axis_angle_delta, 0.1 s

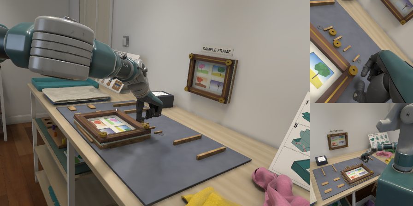R 467 -460 887, 1 1 -100, 98 -18 1, 3, tips 18 34 104, 19 59 104, 6 44 73, -10 40 65, -21 39 58. Base. Camera -231 -837 1188, 86 43 -27, 47 -88 10

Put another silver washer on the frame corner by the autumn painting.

position: 5.1 -1.7 -0.2; rotation: -0.11 -0.03 -0.99 4.1; gripper: 1.1; thumb: -0.1 -0.5 0.3; index: -0.2 0.6 0.3; middle: 0.0 0.0 0.1; ring: 0.0 0.0 0.1; little: 0.0 0.0 0.1
base: 0.0 0.0 0.0
